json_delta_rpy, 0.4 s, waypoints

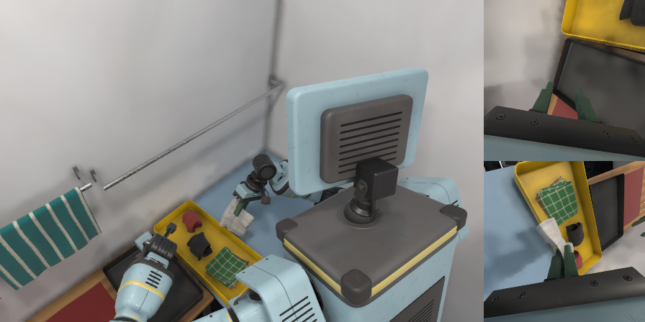R 438 109 195, -2 49 -87, -11 87 49, 3. L 473 451 171, 58 18 -79, -75 -24 -61, 40. Base. Camera -122 456 1099, 60 -39 -70, -52 -85 2

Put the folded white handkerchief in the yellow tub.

{"right": {"position": {"x": -92.4, "y": 121.6, "z": -21.7}, "rotation": {"roll": 10.6, "pitch": 1.4, "yaw": 7.1}, "grip": 0.01}, "left": {"position": {"x": 0.0, "y": -0.1, "z": 0.0}}, "base": {"forward": 0.1, "left": 0.1, "turn_left": 0.0}}
